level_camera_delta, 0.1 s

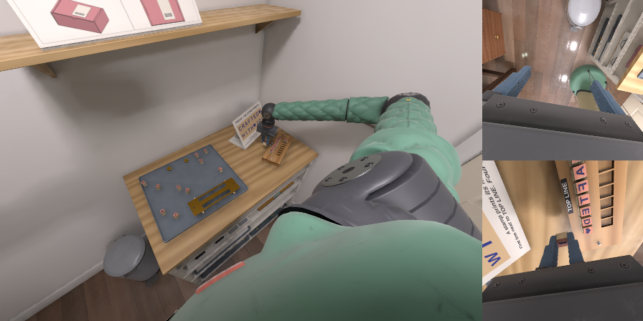R 148 695 742, 0 100 0, 85 0 -52, 18. L -684 498 -29, 0 100 0, 78 0 62, 110. Base. Head -38 49. Camera 783, 0 76 65, 100 0 0

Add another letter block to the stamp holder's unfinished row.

R559501520500497500491 L500500500 B500500500 E501500
